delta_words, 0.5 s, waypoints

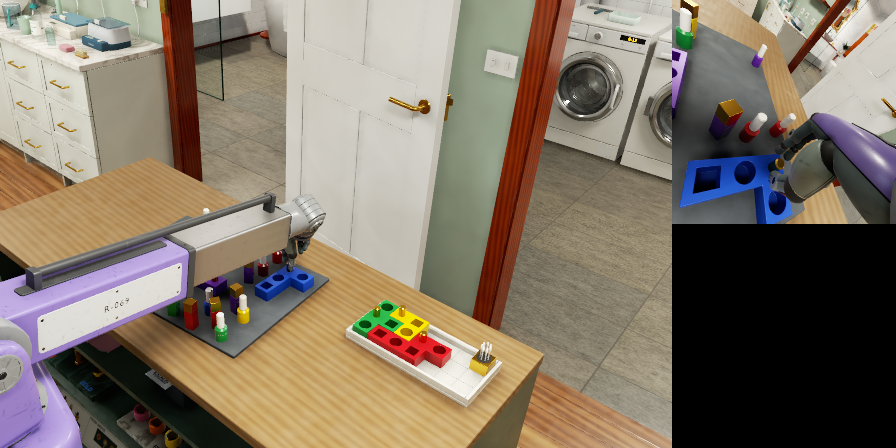R -69 916 1328, 0 100 0, -23 0 97, 23, tips 15 29 122, 24 67 123, 6 67 123, -9 32 78, -18 32 70. Base. Camera 982, 3 52 86, 100 -5 0

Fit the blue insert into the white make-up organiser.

R right 1 down 13 tipaway 0 close 3t500503500i500497500m500499500r500499499l501500500 B500500500
